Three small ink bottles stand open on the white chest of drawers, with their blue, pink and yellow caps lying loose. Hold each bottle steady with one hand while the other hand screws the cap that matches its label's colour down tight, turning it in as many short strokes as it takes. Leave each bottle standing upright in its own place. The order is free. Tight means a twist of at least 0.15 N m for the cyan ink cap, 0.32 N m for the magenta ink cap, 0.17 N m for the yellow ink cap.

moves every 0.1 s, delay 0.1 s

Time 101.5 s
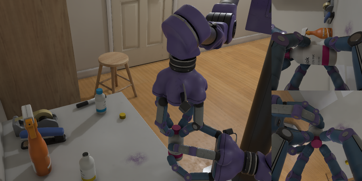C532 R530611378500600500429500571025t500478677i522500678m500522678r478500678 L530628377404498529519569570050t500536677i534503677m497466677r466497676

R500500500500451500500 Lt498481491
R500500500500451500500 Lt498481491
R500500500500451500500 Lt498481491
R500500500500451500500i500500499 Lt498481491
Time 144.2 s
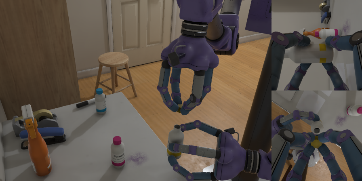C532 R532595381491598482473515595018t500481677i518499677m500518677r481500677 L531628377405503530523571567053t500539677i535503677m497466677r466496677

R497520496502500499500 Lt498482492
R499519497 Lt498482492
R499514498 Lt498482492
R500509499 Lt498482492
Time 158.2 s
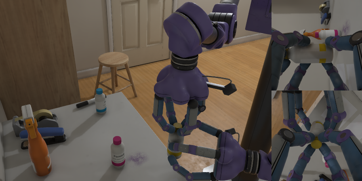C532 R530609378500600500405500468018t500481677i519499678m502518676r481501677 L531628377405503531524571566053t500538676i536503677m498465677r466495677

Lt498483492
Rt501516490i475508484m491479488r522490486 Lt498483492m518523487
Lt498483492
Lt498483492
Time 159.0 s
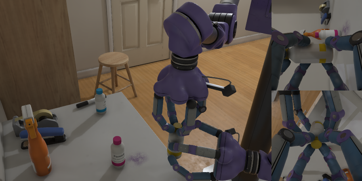C532 R530609378500600500404500474018t500481677i518499677m502518677r481500677 L531628377405503531524571566053t500538676i535503676m498465677r466495677

Rt501516490 Lt498484493
Rt501516490 Lt498484493
R500500500500502500500t501516490 Lt498484493
R500500500500505500500t501516490 Lt498484493
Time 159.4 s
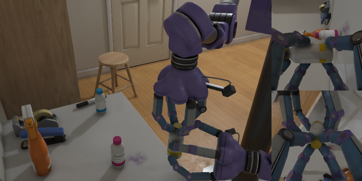C532 R530609378500600500403500474018t500481677i518500677m501518677r481500678 L531628377405503532524571566053t500538676i535503676m498465677r466496677

R500500500500506500500t501516490 Lt498484493
R500500500500505500500t501516490r523490485 Lt498484493
Rt501516490 Lt498484493r527520485
Rt502516490 Lt498484493
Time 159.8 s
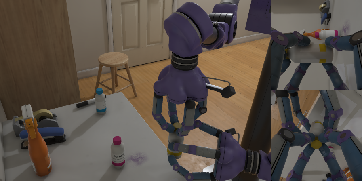C532 R530609378500600500402500479018t500481677i518500677m501518677r481500677 L531628377405503532524571566053t500538676i535503676m498465677r466496677

Rt502517490m490479487 Lt498484493
Rt501512493i482504489m495485491r517496490 Lt498484493
Rt500503498i494502497m498495498r505498498 Lt498484493
Rt500499500i501500500m500501500r499500500 Lt498484493
Rt500497500i503501500m499503500r496498500 Lt498484493
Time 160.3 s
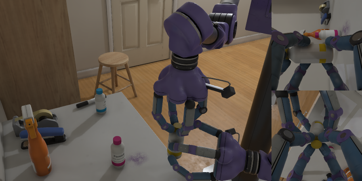C532 R530609378500600500402500480019t500480677i519498678m503518677r481501678 L531628377405503532524571566053t500538676i535503676m498466677r466496677

Rt500496500i503502500m498504500r496498500 Lt498484493i476481488
Lt498484493
Rt500499500i502501500r498500500 Lt498483493
Rt500499500i504500500m499504500r497500500 Lt498483493
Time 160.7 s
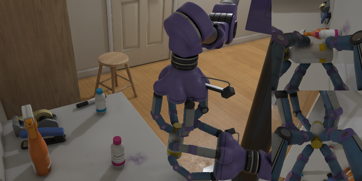C532 R530609378500600500402500481027t500476677i522500678m501522677r477500678 L531628377405503531524571566053t500539676i536503677m498466677r466496677

R500499500t500498501m499504501r497500501 Lt498483493
R500494500498501500500t500497501i504500501m499504501r497500501 Lt498483493
R500489501495504501500m499503501 Lt498483493
R500486502491507502500 Lt498483492
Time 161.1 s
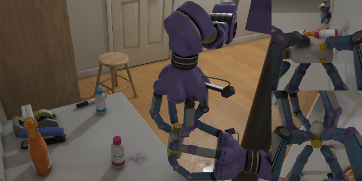C532 R530608377500600499402499481033t500474678i526500678m500526678r474500678 L531628377405503531523571566053t500539677i536503677m498466677r466496677

R501485502487510502500 Lt498483492
R502486503485512502500 Lt498483492
R502488504484513502500 Lt498483492
R501492504486511501500 Lt498483492
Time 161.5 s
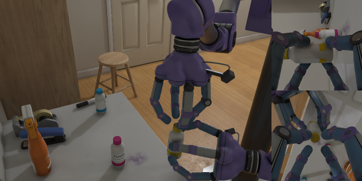C532 R530603378496599484400495493035t500473678i527500679m500527678r473500679 L531628377405503531523571566053t500539677i536503677m498466677r466496677

R500495503490508501500 Lt498483492
R500498501495504501500 Lt498483493
R501500499498501500500 Lt498483493
Lt498483492
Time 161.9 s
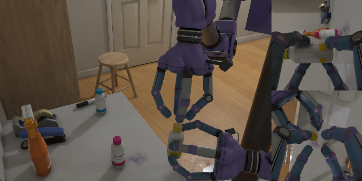C532 R531599379490594468401493509035t500473678i527500679m500528678r473500679 L531628377405503531523571566053t500539677i536503677m498466677r466496677

R499500500 Lt498483492
Rt500499501i502500501m500501501r498500501 Lt498483492
Rt500486505i517500506m500514505r483500506 Lt498483492
Rt500460508i563500506m500541508r437500507 Lt498483492
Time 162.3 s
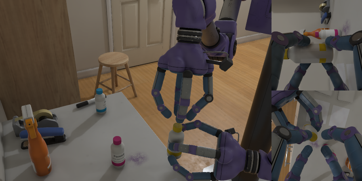C532 R531599378490594467401493509036t500472679i528500679m500528678r472500679 L531628377405503531523571566053t500539677i536503677m498466677r466496677

Rt500440505i587500495m500562504r413500495 Lt498483492
Rt500438496i596500472m500565496r404500472 Lt498483492
Rt500458492m500545492 Lt498483492
Rt500479493 Lt498483492
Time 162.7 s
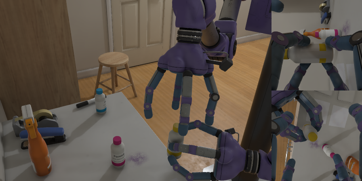C532 R531599378490594467401493509156t500411686i614500678m500587685r386500678 L531628377405503531523571566053t500539677i536503677m498466677r466496677

Rt500492497 Lt498483492
Ri504500497r497500497 Lt498483492
Lt498483492
Rt500517500m500489500 Lt498483492
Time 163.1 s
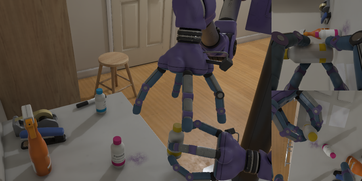C532 R531599378490594467401493509196t500390679i646500658m500609679r355500658 L531628377405503531523571566053t500539677i536503677m498466677r466496677

R500501501499500500500t500514500m500488500 Lt498483492
R500501501498501500500t500511500m500489500 Lt498483492
R500501501497502500500t500505499m500490499 Lt498483492
R501501501496503500500t500504500m500489500 Lt498483492
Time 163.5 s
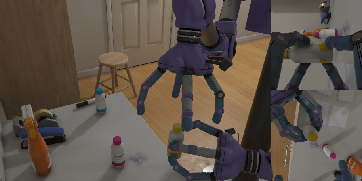C532 R531599379490594466401493509175t500404679i647500657m500598679r355500658 L531628377405503531523571566053t500539677i536503677m498466677r466496677

R501501501496503500500t500505500m500489500 Lt498483492
R501501501496502500500t500506500m500488500 Lt498483492
R500500501496502500500t500508500m500489500 Lt498483492
R500501502496503500500t500508500m500489500 Lt498483492
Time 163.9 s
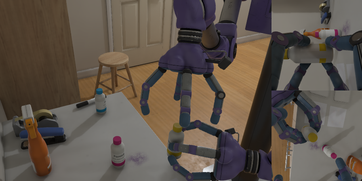C532 R531600379489591461401494514153t500411679i646500657m500584679r355500658 L531628377405503531523571566053t500539677i536503677m498466677r466496677

R500501501496503500500t500508500m500488500 Lt498483492
R501502501496502500500t500508500m500488500 Lt498483492
R501502501495502500500t500508500m500488500 Lt498483492
R500501502495503500500t500508500m500488500 Lt498483492
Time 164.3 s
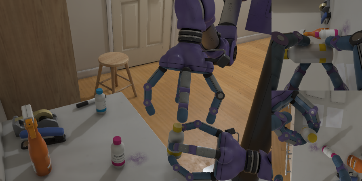C532 R531600379487589456402495518129t500421679i646500657m500569679r355500658 L531628377405503531523571566053t500539677i536503677m498466677r466496677

R500501502496503500500t500508500m500488500 Lt498483492
R500501501496503499500t500511500m500488500 Lt498483492
R501501501495502499500t500512500m500488500 Lt498483492
R501501501495502500500t500512500m500487500 Lt498483492
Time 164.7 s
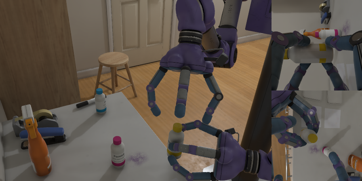C532 R531600380485586450403496522103t500432679i646500657m500555679r355500658 L531628377405503531523571566053t500539677i536503677m498466677r466496677

R501501501496502500500t500512500m500493500 Lt498483492
R500501501496502500500t500512500m500494500 Lt498483492
R500502502496502499500t500512500m500496500 Lt498483492
R500501501497502499500t500502499m500497499 Lt498483492
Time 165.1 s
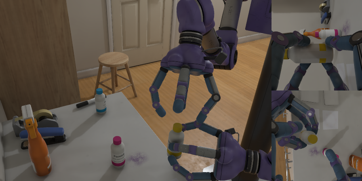C532 R531601380484582445403498526076t500448679i646500657m500544679r355500658 L531628377405503531523571566053t500539677i536503677m498466677r466496677

R500501500497502500500t500505498i498500502m500490497r502500502 Lt498483492
Rt500505500i499500500m500499500r499500500 Lt498483492
Rt500503501 Lt498483492
Rt500503501i501500499 Lt498483492
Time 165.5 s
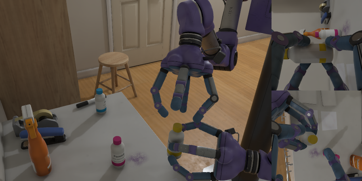C532 R531601380483580442404500528061t500456678i645500659m500537678r355500658 L531628377405503531523571566053t500539677i536503677m498466677r466496677

Rt500503499i503500497m500495498r502500501 Lt498483492
Rt500502500i505500496m500501500r501500500 Lt498483492
R500501500t500504500m500496500r499500500 Lt498483492
R500503500 Lt498483492
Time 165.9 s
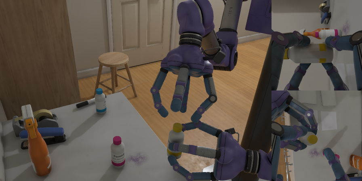C532 R531601380483580442404500528058t500459678i642500661m500537678r356500659 L531628377405503531523571566053t500539677i536503677m498466677r466496677

R500506499t500504500 Lt498483492
R500508498t500504500m500496500 Lt498483492
R500510498t500504500m500496500 Lt498483492
R499512498t500504500m500496500 Lt498483492
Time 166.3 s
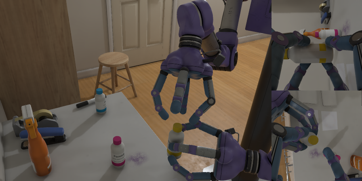C532 R531603380483580442404500528052t500463679i644500659m500535678r354500657 L531628377405503531523571566053t500539677i536503677m498466677r466496677

R499512498t500504500m500496500 Lt498483492
R499510498t500504500m500496500 Lt498483492
R500508499t500504500m500496500 Lt498483492
R500507499t500504500m500496500 Lt498483492
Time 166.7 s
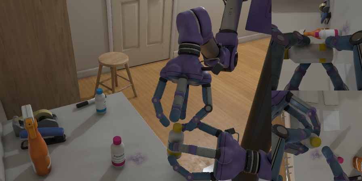C532 R531608379483580442404500528041t500469679i644500659m500530679r354500657 L531628377405503531523571566053t500539677i536503677m498466677r466496677

R500504499t500504500m500496500 Lt498483492
Rt500504500m500496500 Lt498483492
Rt500504500m500495500 Lt498483492
Rt500504500m500495500 Lt498483492
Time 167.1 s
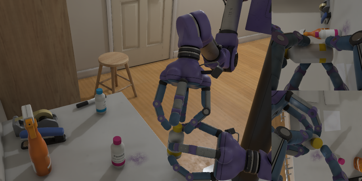C532 R531610378483580442404500528033t500474679i644500659m500526679r354500657 L531628377405503531523571566053t500539677i536503677m498466677r466496677

R500501500t500504500m500495500 Lt498483492
Rt500504500m500495500 Lt498483492
Rt500504500m500498500 Lt498483492
Rt500502498i501500499m500495497r501500501 Lt498483492
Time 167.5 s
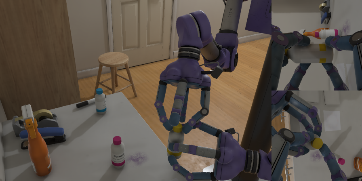C532 R531610378483580442404500528022t500479679i644500659m500520680r354500657 L531628377405503531523571566053t500539677i536503677m498466677r466496677

R500500500t500507496i498500501m500487493r505500504 Lt498483492
Rt500512492i494500505m500480488r508500506 Lt498483492
Rt500513493i492500506r508500506 Lt498483492
Rt500513493i493500505m500481489r508500506 Lt498483492
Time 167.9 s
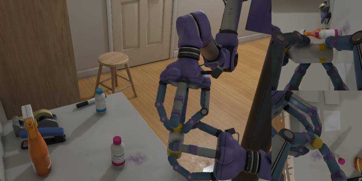C532 R531610378483580442404500528019t500480678i639500664m500519678r358500661 L531628377405503531523571566053t500539677i536504677m498466677r466496677

Ri496500503r508500506 Lt498483492
Ri499500501r508500505 Lt499491497i486492495m506513495r515509494
Rm499481489r508500505 Lt500501500i499500500m500501500r501500500
Rr508500505 Lt500502500i502500500m500498500r498500500
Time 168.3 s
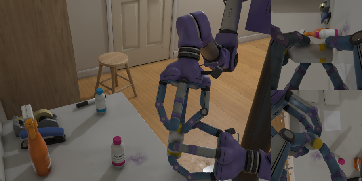C532 R531610378483580442404500528019t500480678i630500671m500519678r369500669 L531628377405503531523571566053t500539677i536504677m497466677r466495677

Ri499500500r507500504 Lt500504500i504499500m501496500r496501500
Rm500481489r507500504 Lt500511500i513497500m502486500r485503500
Ri499500500r507500504 Lt500519501i520495501m503478501r477505500
Ri495500503r506500503 Lt500512501i516496501m502483501r482504500
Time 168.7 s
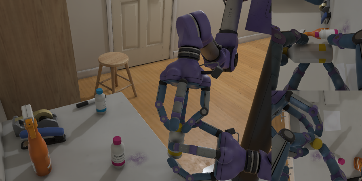C532 R531610378483580442404500528019t500480678i628500671m500519678r377500673 L531628377405503531523571566065t500545677i541504677m498460677r460495678

Ri493500504r505500503 Lt500504501i508498501m501492501r492503501
hold
Li500500501
R496500501i497500501
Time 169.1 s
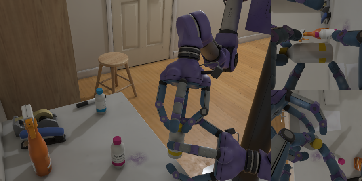C532 R531610378483580442404500528019t500480678i622500675m500519678r383500677 L531628377405503531523571566092t500556678i556500678m500444679r444500679

R490500503
R482500505i497500501
R475498505i496500501
R468495502
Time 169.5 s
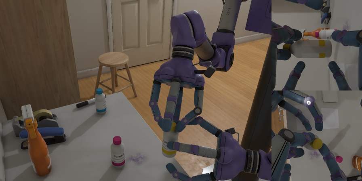C532 R525610380483580443404500528019t500480678i618500676m500519678r384500677 L531628377405503531523571566091t500556678i556500679m500444679r444500679

R464491496
R461486488
R461480480
R460477476
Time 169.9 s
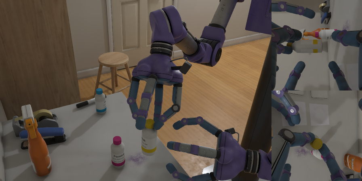C532 R510606377483580443404500528019t500480678i615500677m500519678r384500677 L531628377405503531523571566091t500556678i556500679m500444679r444500679

R459477476
R457481481
R454487489
R453494497499500501500
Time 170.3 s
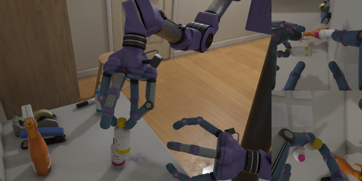C532 R492597368484581443404500528019t500480678i615500677m500519678r384500677 L531628377405503530523571566091t500556678i556500679m500444679r444500679

R453501505
R458509508
R467517508
R479525505
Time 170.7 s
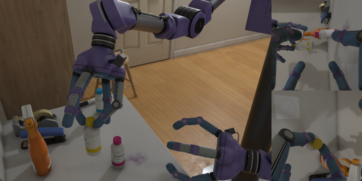C532 R475598370484580443404500528019t500480678i615500677m500519678r384500677 L531628377405503531523571566091t500556678i556500679m500444679r444500679

R489531503
R496536501
R499538500
R500536499
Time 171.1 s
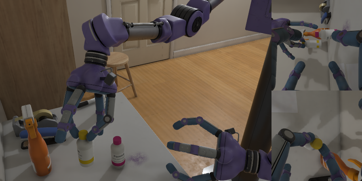C532 R468612371484580443404500528019t500480678i615500677m500519678r384500677 L531628377405503531523571566091t500556678i556500679m500444679r444500679

R500533500500500500500
R501528500
R500521500
R500514500
